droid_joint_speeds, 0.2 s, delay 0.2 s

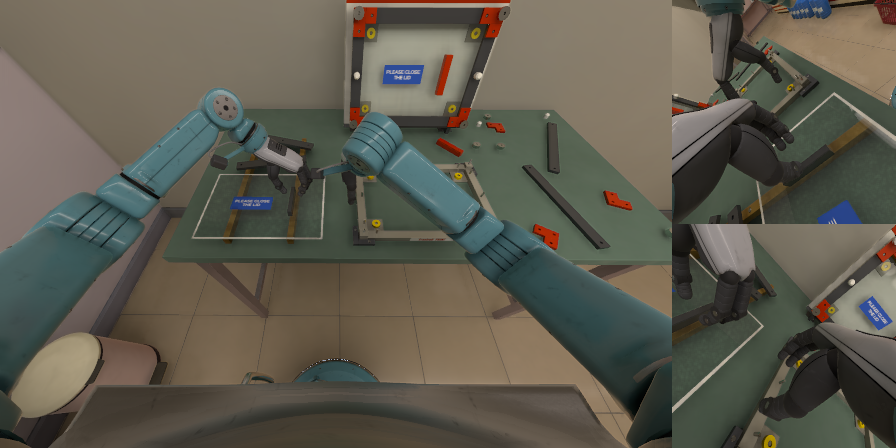R joints 60 11 -52 101 19 -99 52, 548 -33 99, -1 0 -100, 100 5 -1, 60, tips 15 9 124, 24 84 126, 6 84 125. L joints 70 26 -51 73 86 -81 -54, 560 111 82, 0 0 -100, -1 100 0, 27, tips 15 -26 124, 24 -68 125, 7 -68 125. Torso joints 257. Base. Head 0 55. Camera 161 0 500, 57 0 -82, 0 -100 0

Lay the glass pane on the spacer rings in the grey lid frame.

[0.03, -0.37, -0.10, -0.51, -0.16, 0.16, 0.12, 0.37, 0.000, 0.000, 0.000, 0.000, 0.000, 0.000, 0.000, 0.000, 0.000, -0.01, 0.00, 0.01, 0.00, 0.01, 0.00, -0.02, 0.72, 0.000, 0.000, 0.000, 0.000, 0.000, 0.000, 0.000, 0.000, 0.000, 0.000, 0.000, 0.000, 0.00, 0.00, 0.00]
